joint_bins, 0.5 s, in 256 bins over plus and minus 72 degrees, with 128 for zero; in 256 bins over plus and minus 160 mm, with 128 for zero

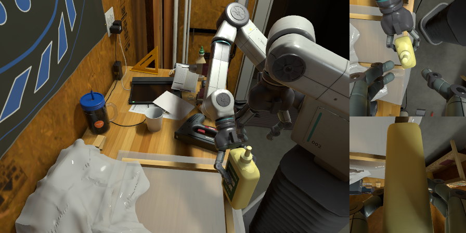R joints 2 125 -2 134 2 23 1, 484 -139 149, 30 76 -58, -93 38 0, 47, tips 0 -34 145, 12 30 146, -12 30 146. L joints 140 -6 -96 49 -53 108 -162, 485 -128 341, 0 0 -100, -76 65 0, 46, tips 0 32 145, 12 -31 147, -12 -31 147. Torso joints 198. Camera 899 65 754, -47 -58 -66, -79 61 2

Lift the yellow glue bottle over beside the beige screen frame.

128 128 128 128 128 128 128 64 128 128 128 128 128 128 128 128 128 124 131 124 140 128 119 132 95 128 128 128 128 128 128 128 128 128 128
